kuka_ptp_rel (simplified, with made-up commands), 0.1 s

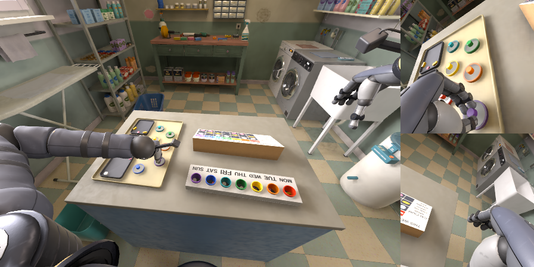R joints 93 45 -57 101 -112 100 -133, 567 -222 339, 0 0 -100, 100 0 0, 96, tips 15 -12 123, 21 106 124, 4 106 125, -13 107 122, -28 104 102. L joints 87 73 -112 128 35 -76 102, 451 345 28, 0 0 -100, -83 -55 0, 8, tips 15 -36 124, 24 -59 125, 6 -58 125, -10 -40 63, -21 -39 57. Torso joints 658. Base. Head 20 42. Camera 128 28 556, 70 25 -67, 34 -94 0

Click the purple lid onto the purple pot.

R: PTP_REL {A1 0.00, A2 0.06, A3 0.03, A4 0.08, A5 0.03, A6 0.01, A7 0.02}
L: PTP_REL {A1 0.50, A2 0.33, A3 0.45, A4 0.46, A5 0.69, A6 -0.50, A7 -0.53}
L: GRIP(0.0)
L: SET_ring({ring_x 0.1, ring_y 0.1, ring_z -1.5})
